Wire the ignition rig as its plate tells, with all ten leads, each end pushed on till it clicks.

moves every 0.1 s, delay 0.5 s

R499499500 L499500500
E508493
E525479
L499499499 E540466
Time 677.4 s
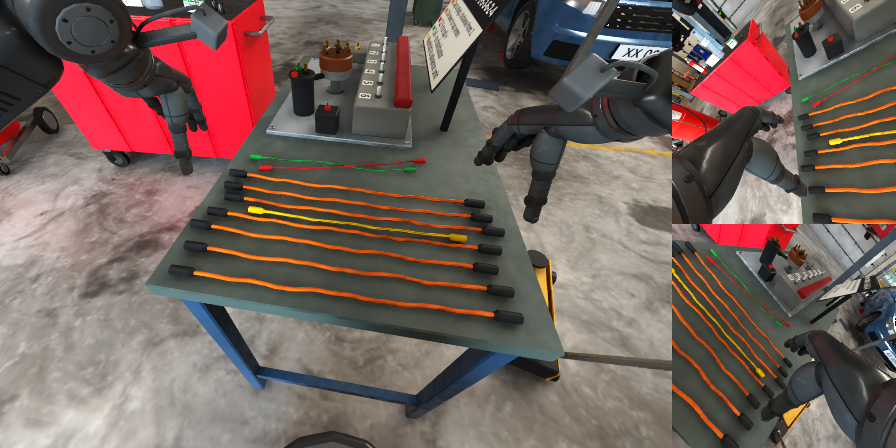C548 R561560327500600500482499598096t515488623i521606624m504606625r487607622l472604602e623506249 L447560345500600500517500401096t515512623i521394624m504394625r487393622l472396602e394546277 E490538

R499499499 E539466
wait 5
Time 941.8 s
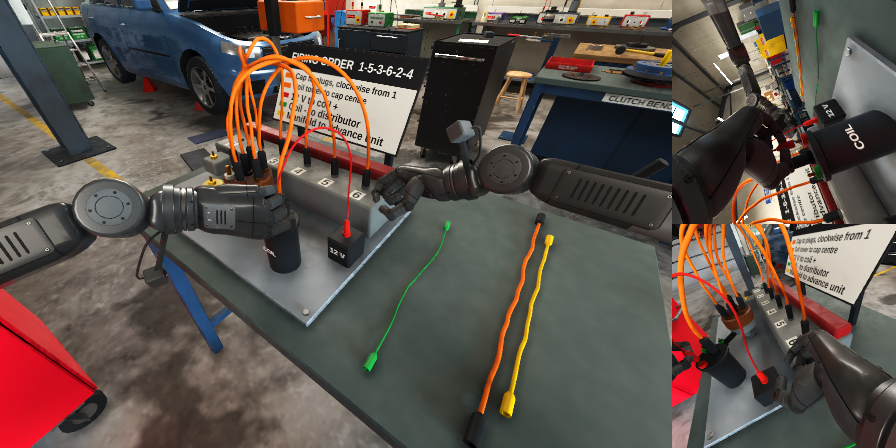C539 R519579358427566483477500597010t518529607i518564608m506543574r490540566l478539560e612544284 L478571346545535582412504547001t518465606i519444608m507455563r490457556l478458551e378558268 E500530

Lt502488494i503512493
L500501499t503482489i504517488m500500501r499500501
L500504499t505474482i506523481
L500506499i506524481
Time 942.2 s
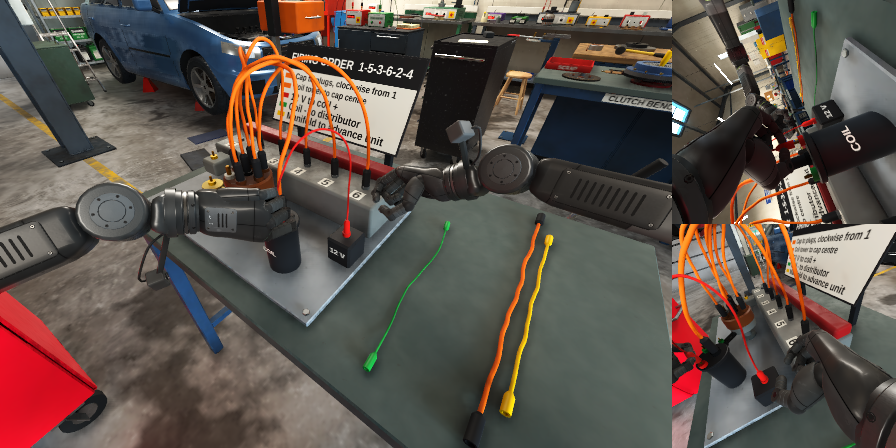C539 R519579358427566483477500597010t518529607i518564608m506543574r490540566l478539560e612544284 L478572346545535582412504547000t517465606i519444608m507455563r490457556l478458551e378559268 E500530

L499508499i506524480r500500499
L499509499i506525480m500500499e500502500
L499511499
L500511499
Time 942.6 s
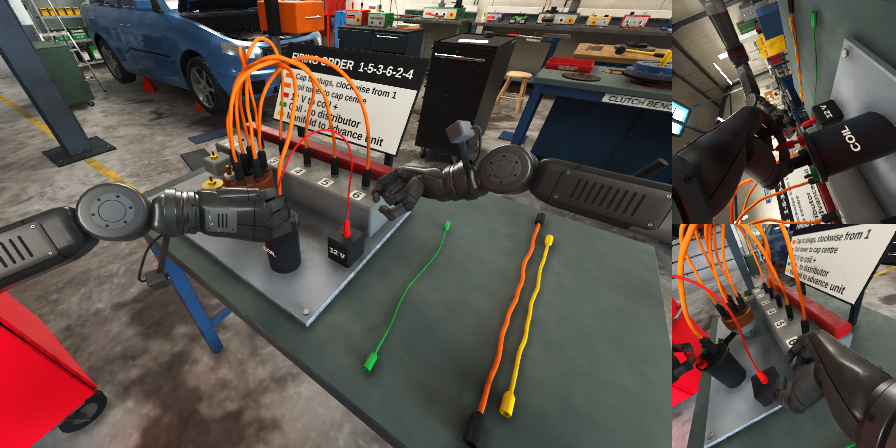C539 R519579358427566483477500597010t518529607i518564608m506543574r490540566l478539560e612544284 L478572346545535582412504547000t517464606i519444608m507455563r490457556l478458551e378559268 E500530

L500510499
hold
hold
hold
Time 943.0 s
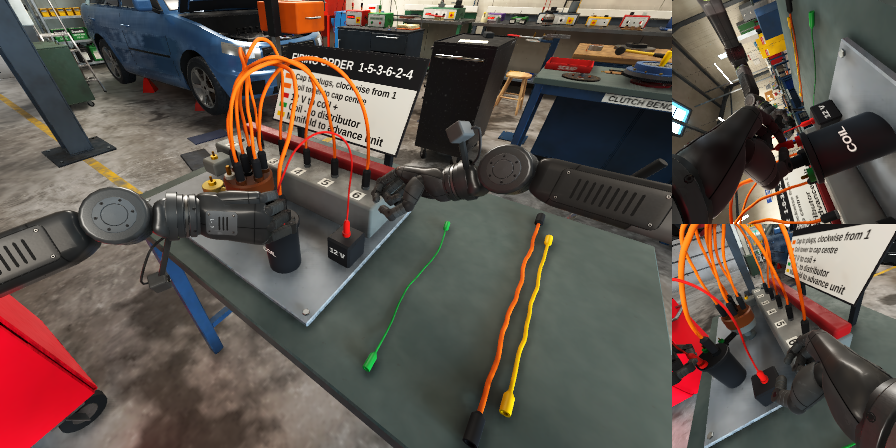C539 R519579358427566483477500597010t518529607i518564608m506543574r490540566l478539560e612544284 L478573346545534583412504547000t516463605i518443608m507455563r490457556l478458551e378559268 E500530

hold
hold
R501497499t500501500 L500506499t505478486i505523483
R502494499500499498500 L500505499t502490495i502511494
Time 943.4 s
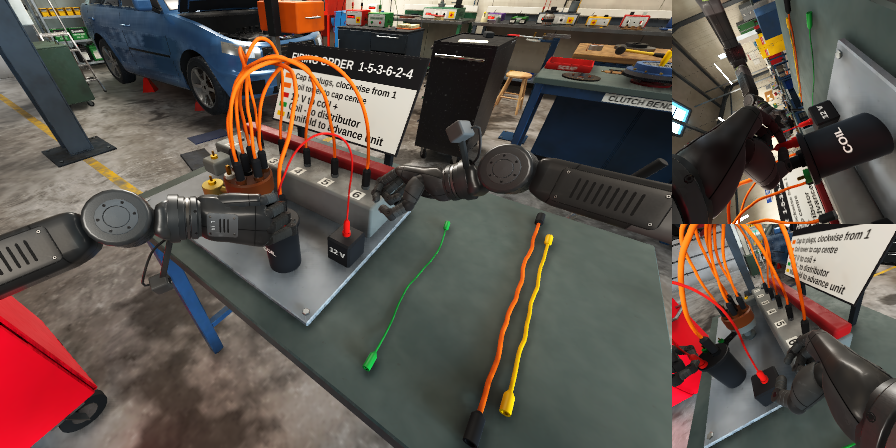C539 R519579358427566483477500597010t518529607i518564608m506543574r490540566l478539560e612544284 L478574346545534583412504546000t516463606i518443608m507455563r490457556l478458551e378559268 E500530

R504489499501497495500 L500503499t500501500i500501500
R505485500503496493500 L500501499i500499500
R506483499503495491500 L500499500501500500500t501502500i500498500
R507481498503494490500 L500497499t501500500i500500499
R508480498503494489500 L497493494t501502500i500498500
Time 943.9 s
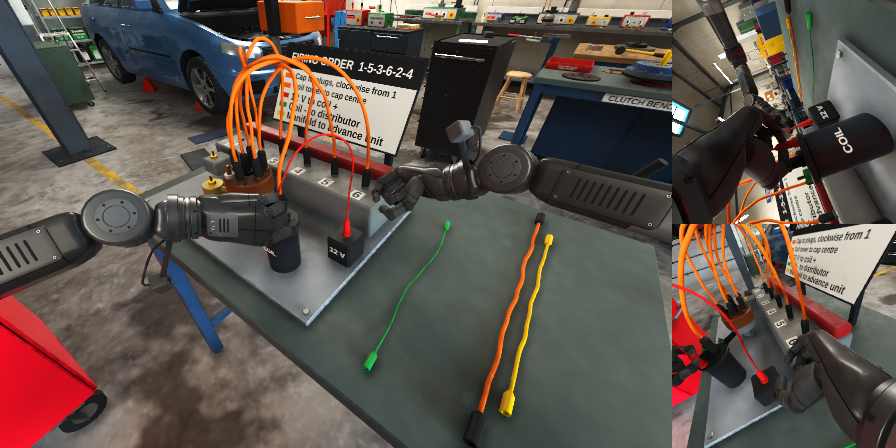C539 R519579358427566483477500597009t518529607i518564608m506543574r490540566l478539560e612543284 L478574346545534582412504547000t516463606i518443608m507455563r490457556l478458551e378559268 E500530

R508480498504494490500 L494489488500500501500t500507500i499493499m500501504r500501502l500501501
R508480497504494490500 L490481478500501502500t501506501i499493499m500501506r500502506l501502505
R508480498504494490500e493483501 L488474469500501503500t501503501i499496500m500500506r500501505l500501504
R508479498504494490500 L493466463500501503500m500500506r500501503l501502504
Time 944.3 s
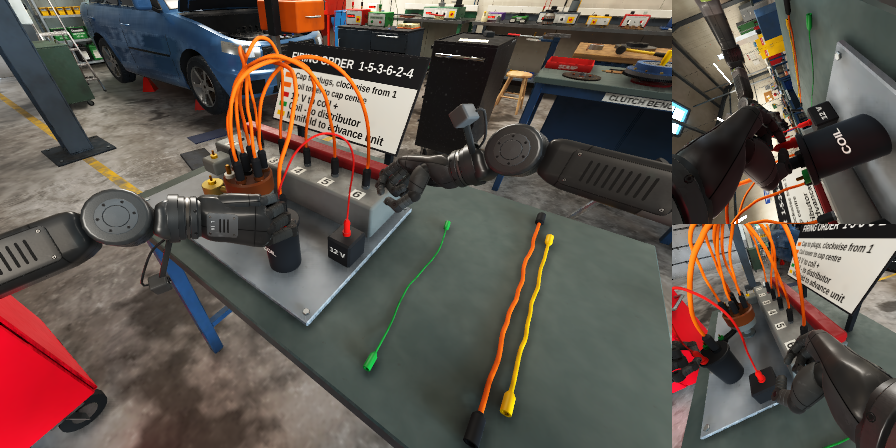C539 R522573358436574481471500596009t518530607i518564608m506543574r490540566l478539560e611539284 L478574346545534582412504547002t516465606i518441609m507455563r490457556l478458551e378559267 E500530

R508480498504494490500 L501462460t501499500i500501500m500500505r500500502l501502503
R508482498504494490500 L513460461499500502500m500501504r500500502l501501503
R508481499505494490500 L522457463m500501503r500500502e501471499
R508480499505494490500 L527456464r500500502
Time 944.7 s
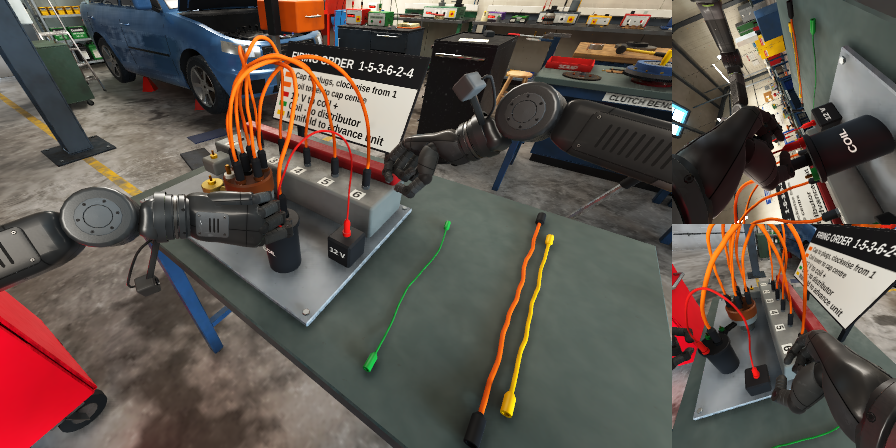C540 R526566357449584480463499593009t518530607i518564608m506543574r490540566l478539560e609533283 L475569339545535582412502547011t516471606i517435608m507456567r490459560l478460554e374555261 E500530

R509481498505494490500 L526457464r500500502l500500501
R507481498505495492500 L524460466l500500501
R506485498504496493500 L521465470
R504490498503497495500e495491500 L516475478r500501501
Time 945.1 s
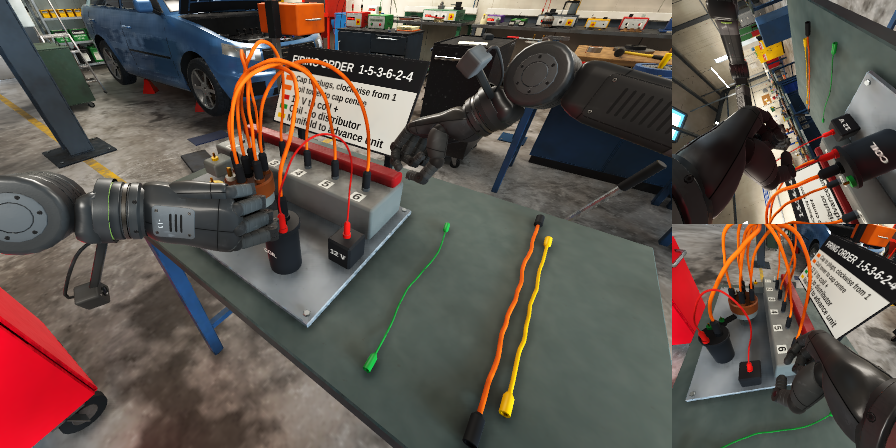C539 R529559358463591482455500589009t518530607i518564608m506543574r490540566l478539560e606528284 L477555325544537582412500547009t517470606i517435608m507456573r490459563l479461558e372546257 E500530

R503494499502498497500 L511483486e505484501
R501497499501499498500 L505492493
hold
R500499499
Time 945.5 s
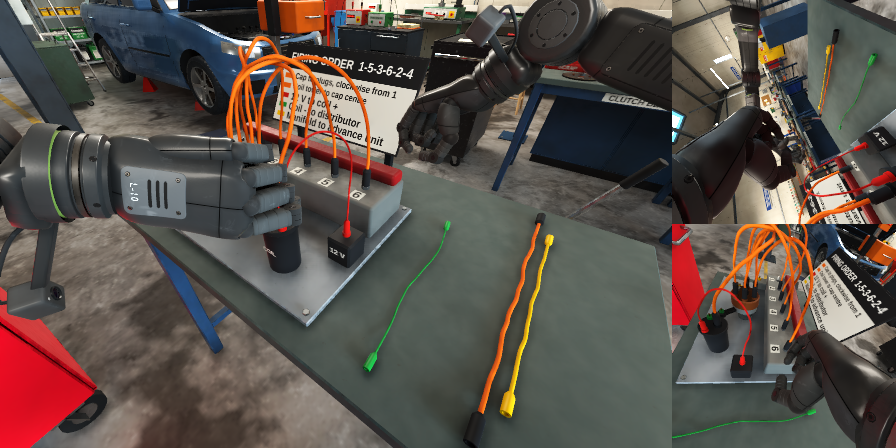C539 R533551358476596486448500586009t518530607i518564608m506543574r490540566l478539560e604524284 L487538311544537582412499547009t518470606i517435608m507457574r490459565l478461559e375534259 E500530

hold
hold
R500495498e501509505 L501496498501500500500e500509507
R499487497e499522512 L501488496e504519520
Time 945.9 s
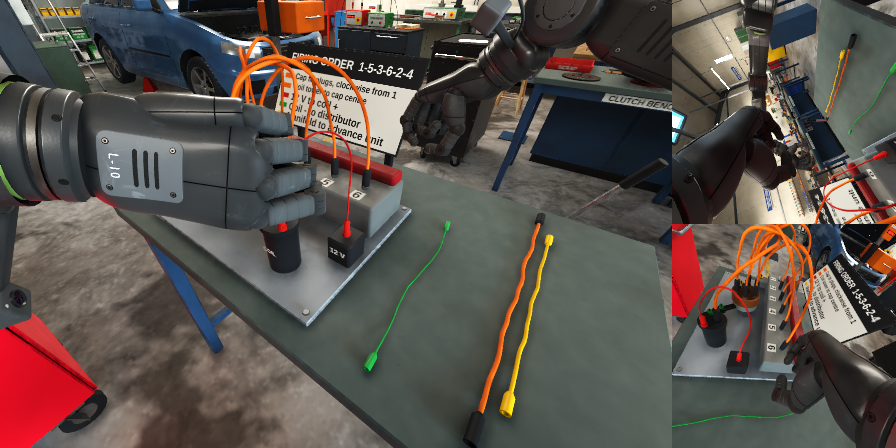C539 R534549358481597488446500584009t518530607i518564608m506543574r490540566l478539560e603522283 L491532306544537582412500547009t518470606i517435608m507457574r490460566l478461559e377529259 E500530

R500479497501500500500 L501480497
R501479498 L500479499
R501488498
hold
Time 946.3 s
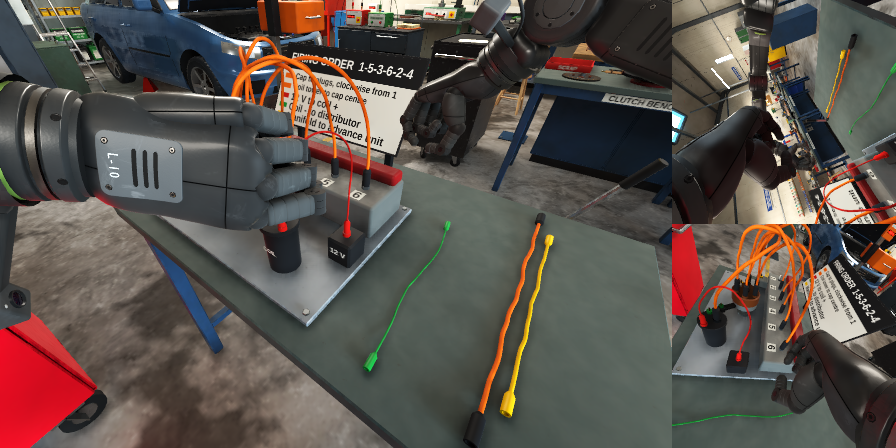C539 R534549358481598488446500584009t518530607i518564608m506543574r490540566l478539560e603523284 L491532306544537582412500547009t518470606i517435608m507457574r490460566l478461559e377531260 E500530

hold
hold
hold
Le505518513
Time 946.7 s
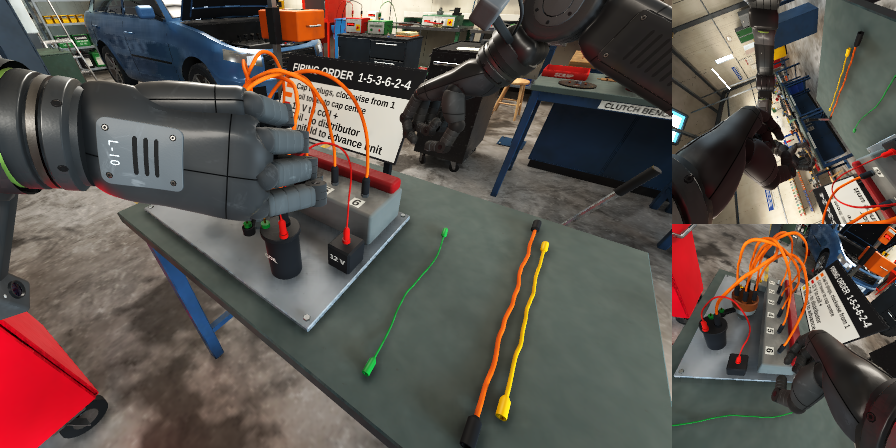C539 R534545359481598489446499584009t518530607i518564608m506543574r490540566l478539560e602529288 L491528307544537582412500547009t518470606i517435608m507457574r490460566l478461559e379536266 E500530

Re495524511 Le507522516
R500492500e487530517 L500492500e511519517
R502490501499500500500e482524514 L500486501e513512512
R501494501499500500500e482518510 L500493501e514518513
R501501500e488515507 Le509516510
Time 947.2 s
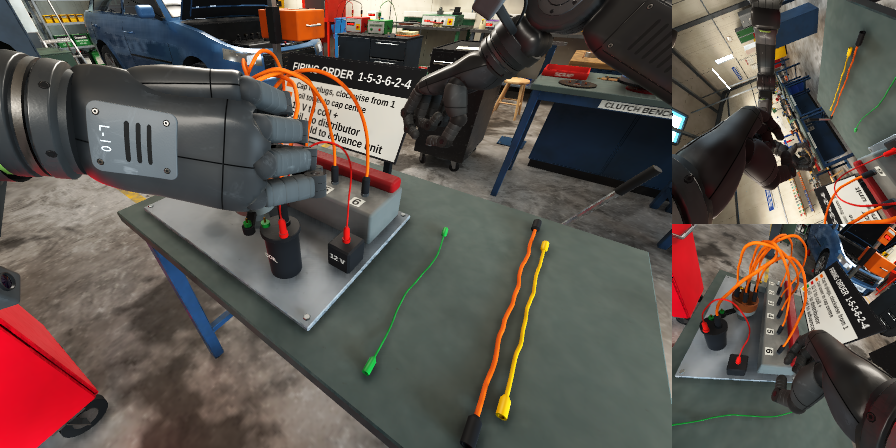C539 R534545359481598489446499584009t518530607i518564608m506543574r490540566l478539560e602528288 L491528307544537582412499547009t518470606i517435608m507457574r490460566l478461559e380538268 E500530

L500502501499500500500
hold
hold
hold
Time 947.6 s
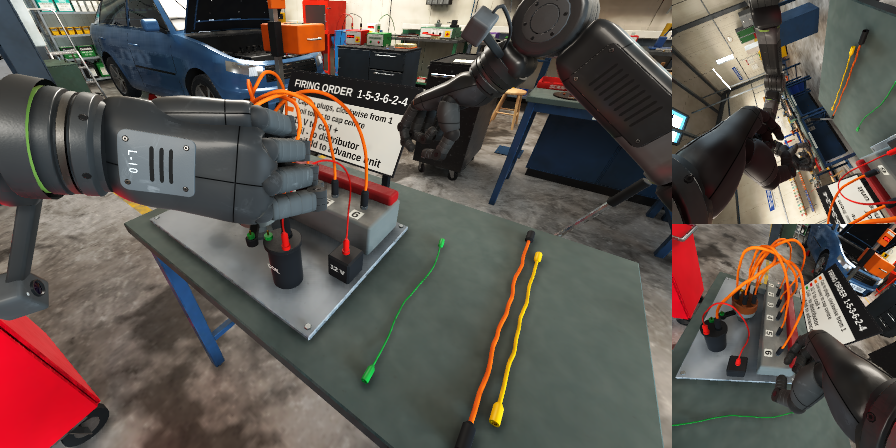C536 R534551364481598488446500584009t518530607i518564608m506543574r490540566l478539560e596547298 L491533312544536582412500547009t518470606i517435608m507457574r490460566l478461559e384553279 E500530

B498497501
B491488504
R501499499 B483476507
B477468509
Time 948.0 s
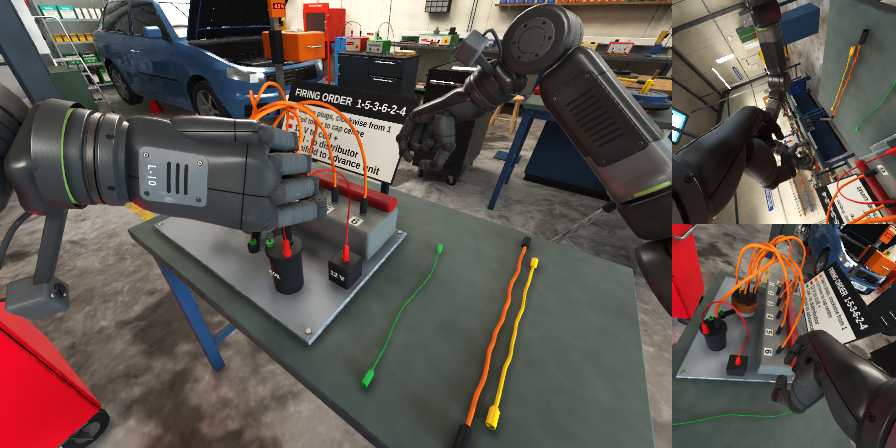C536 R534552364481597488446500584009t518530607i518564608m506543574r490540566l478539560e595550299 L491534313544537582412500548009t518470606i517435608m507457574r490460566l478461559e385556280 E500530

B479470508
B487481505
hold
hold
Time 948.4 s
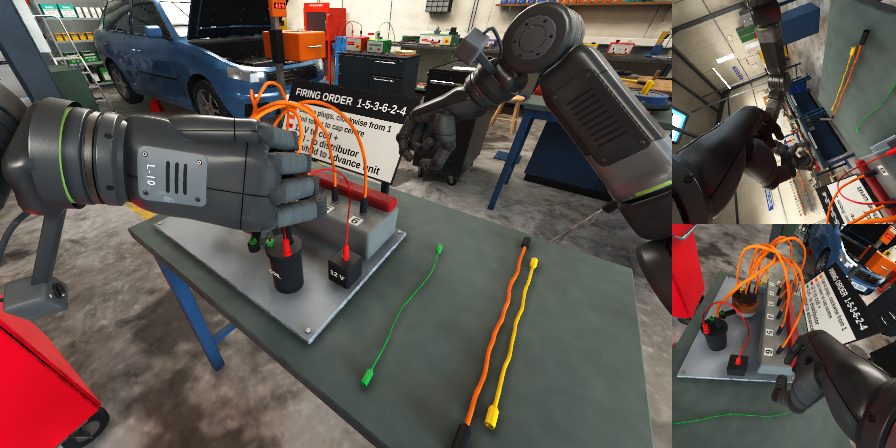C537 R534552364482598488446501584009t518530607i518564608m506543574r490540566l478539560e599549297 L491535312544537582412501547009t518470606i517435608m507457574r490460566l478461559e389556278 E500530

hold
hold
hold
hold
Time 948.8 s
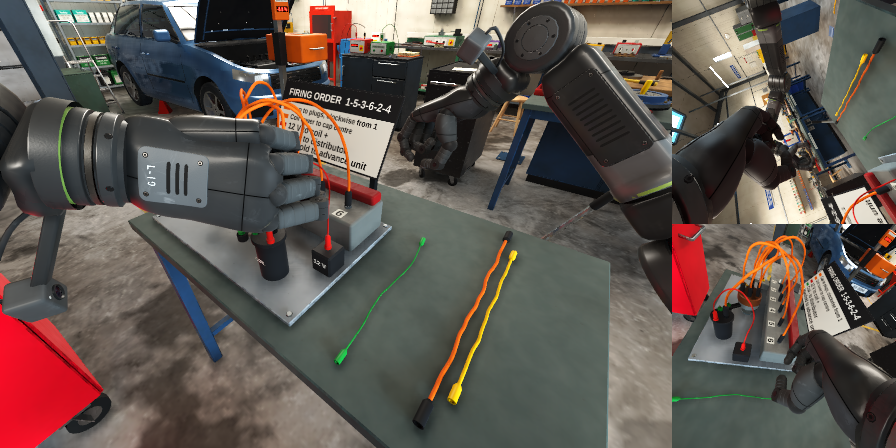C536 R534552365480597489446499584009t518530607i518564608m506543574r490540566l478539560e592550301 L490534313544537582412499547009t518470606i517435608m507457574r490460566l478461559e382556283 E500530

hold
hold
hold
hold
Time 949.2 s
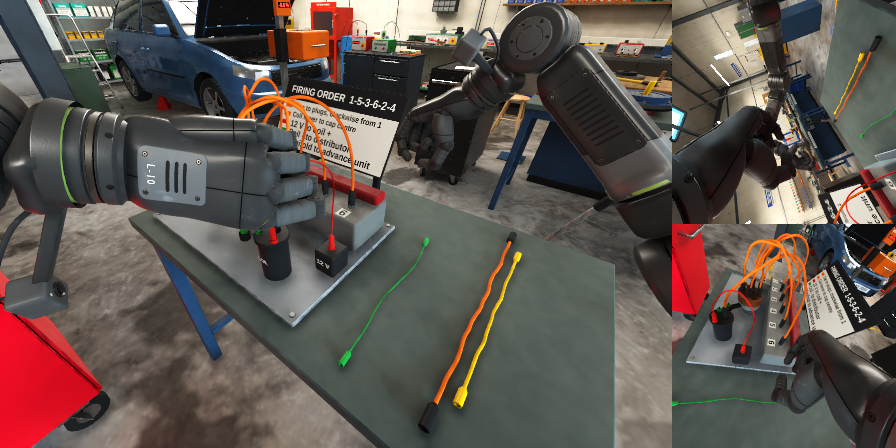C536 R534552364482598488446500584009t518530607i518564608m506543574r490540566l478539560e596549298 L491534313544537582412500548009t518470606i517435608m507457574r490460566l478461559e386556280 E500530

R502503500502499498500 L502504499497500502500
R505508503504497496500 L504510500493501504500
R509518508507494492500 L508521504486501508500
R512525513510491488500 L511530506480502512500
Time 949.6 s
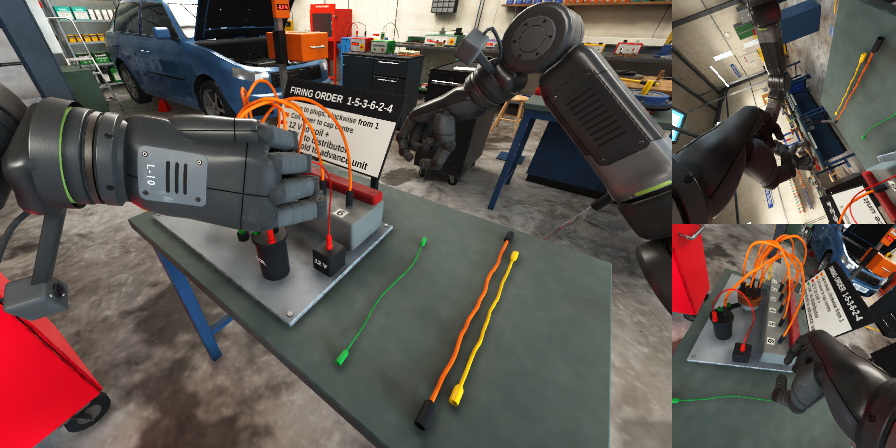C536 R534552365481597488446500584009t518530607i518564608m506543574r490540566l478539560e595550299 L491534313544537582412500547009t518470606i517435608m507457574r490460566l478461559e385556281 E500530

R515533516513489484500 L513539508475502515500
R517538518515488483500 L515544509472502517500
R518539518516487483500 L515546509471502517500
R518539518517487483500 L516546509470502518500
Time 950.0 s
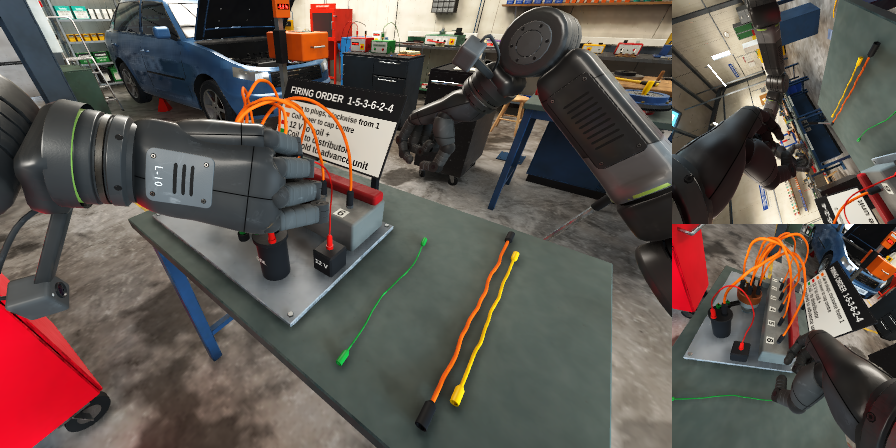C536 R535555366485599491444499583009t518530607i518564608m506543574r490540566l478539560e596551299 L492538313543544579412500548009t518470606i517435608m507457574r490460566l478461559e388556283 E500530

R518539518518487484500 L515547510470502518500e538503522
R517540518519487485500 L515547510471502519500
R518541518520487486500e516523486 L515547510472502519500
R518541518519488487500e515522486 L515547509472502518500
